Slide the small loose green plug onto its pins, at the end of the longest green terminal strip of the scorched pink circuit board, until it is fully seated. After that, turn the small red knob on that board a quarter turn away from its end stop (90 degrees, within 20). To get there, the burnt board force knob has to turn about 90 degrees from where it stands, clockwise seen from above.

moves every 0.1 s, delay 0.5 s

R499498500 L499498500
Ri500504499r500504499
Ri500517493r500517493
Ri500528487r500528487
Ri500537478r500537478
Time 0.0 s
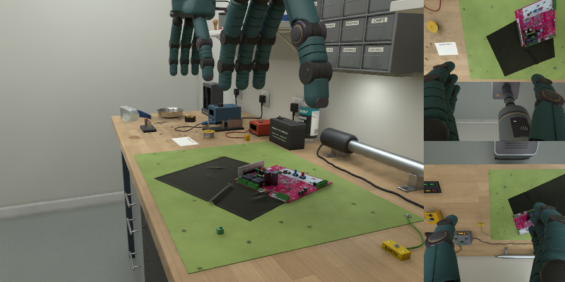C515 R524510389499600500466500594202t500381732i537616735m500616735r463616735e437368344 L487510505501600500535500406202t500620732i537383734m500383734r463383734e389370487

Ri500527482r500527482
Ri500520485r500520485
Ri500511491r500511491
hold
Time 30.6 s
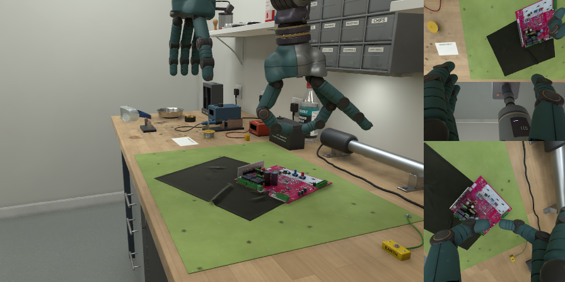C515 R556551467512599507599488493021t500474708i537664706m500523711r463664707e458420405 L487510506500600500535500406202t500620732i537383734m500383734r463383734e389370487

hold
hold
hold
hold
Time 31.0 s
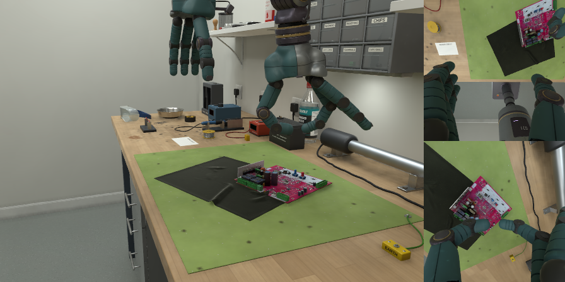C515 R556551467512599507599488493021t500474708i537664707m500523711r463664707e458420405 L487510506500600500535500406202t500620732i537383734m500383734r463383734e389370487

done
